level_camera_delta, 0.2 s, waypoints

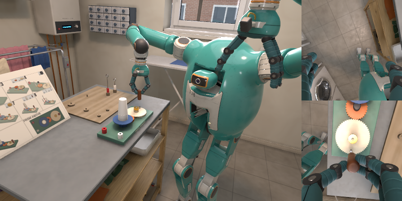R -38 398 962, 0 100 -1, -97 0 24, 12, tips 0 -15 144, 12 14 146, -12 14 146. L 250 135 483, 0 100 0, -65 0 76, 126, tips 0 75 145, 12 -74 147, -12 -74 147. Base. Camera 540, 2 42 91, 100 -5 0

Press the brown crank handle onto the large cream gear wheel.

R500509500500500500488t500529484i500475488m500475487 L500500500 B500500500
